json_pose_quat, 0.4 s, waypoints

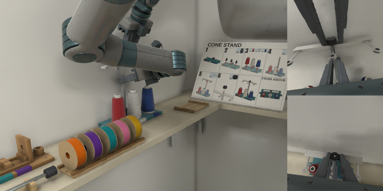R 693 -67 239, 49 10 -86, 21 -98 0, 31. L 699 -63 156, 93 19 -31, 20 -98 -1, 11. Base. Camera -198 538 365, 76 -60 -25, -62 -78 -4
{"right": {"position": [0.693, -0.067, 0.239], "rotation": [0.027, -0.960, -0.100, -0.259], "gripper": 0.031}, "left": {"position": [0.699, -0.063, 0.156], "rotation": [0.061, -0.807, -0.078, -0.583], "gripper": 0.011}, "base": [0.000, 0.000, 0.000]}

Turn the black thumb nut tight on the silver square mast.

{"right": {"position": [0.687, -0.058, 0.240], "rotation": [0.028, -0.960, -0.104, -0.257]}, "left": {"position": [0.698, -0.062, 0.156], "rotation": [0.059, -0.805, -0.083, -0.585], "gripper": 0.000}}
